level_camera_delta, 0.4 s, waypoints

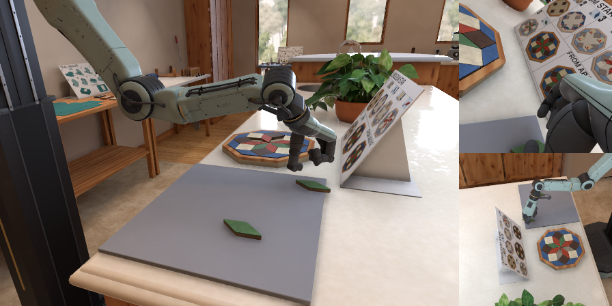R 202 332 734, 0 100 1, 87 -1 49, 25, tips 22 26 129, 22 87 131, 8 52 89, -13 48 79. Base. Camera 1297, -1 36 93, 100 3 0

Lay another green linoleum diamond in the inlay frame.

R504506469499499500499t500500500i500500500m500501499r500500500 B500500500
